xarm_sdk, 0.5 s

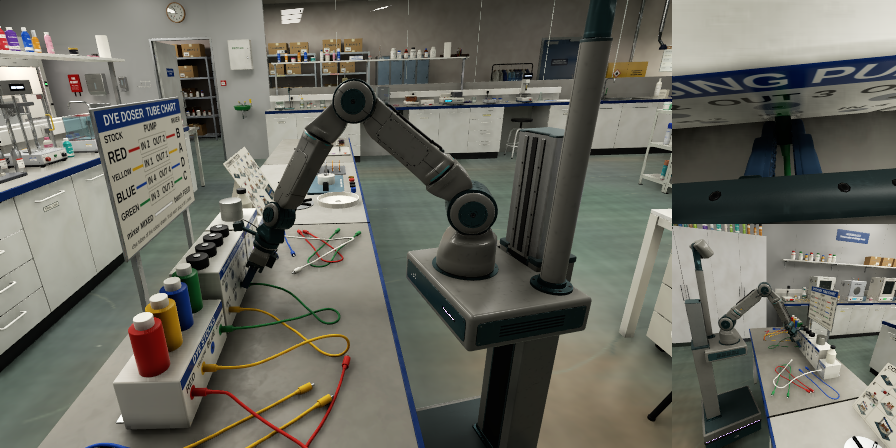R 623 -193 57, 47 -11 -88, -22 -97 0, 14. Base. Camera 581 835 599, -20 -91 -35, -97 22 -3
arm.set_servo_cartesian([623.5, -192.8, 57.4, 179.9, -28.8, -12.8])
arm.set_gripper_position(106)
base.move(0.0, 0.0, 0.0)

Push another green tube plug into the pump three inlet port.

arm.set_servo_cartesian([622.4, -192.8, 58.3, 179.9, -28.8, -12.8])
arm.set_gripper_position(214)
base.move(0.1, 0.0, 0.0)
